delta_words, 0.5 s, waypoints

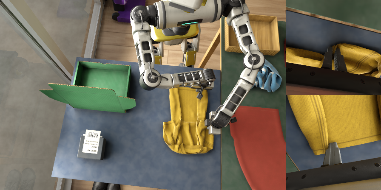R 308 1203 403, 0 100 1, -99 0 10, 0. L 355 1204 191, 0 100 -1, -10 -1 -99, 8. Base. Camera 1220, 0 96 29, 100 0 0

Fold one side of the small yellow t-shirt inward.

R right 31 up 3 near 2 tipaway 0 L down 4 away 1 tipaway 0 open 1 B500500500
